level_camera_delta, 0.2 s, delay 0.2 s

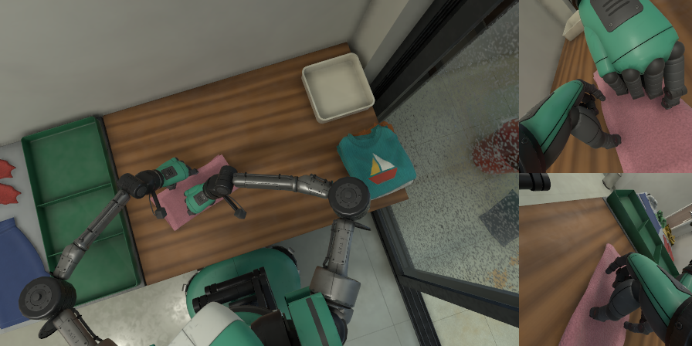R -182 1136 94, -8 99 14, -83 1 -56, 48, tips 15 3 125, 15 90 125, 6 44 74, -10 40 66, -21 39 60. L -244 1139 169, 1 100 0, -83 1 -56, 49, tips 15 -3 124, 15 -90 126, 6 -44 75, -10 -40 66, -21 -39 59. Base. Camera 1164, 0 99 17, 100 0 0

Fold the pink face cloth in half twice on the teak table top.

R500508500500500500499t500500500i500500500m500500500r500500500l500500500 L500506499500500500501t500500500i500500500m500500500r500500500l500500500 B500500500
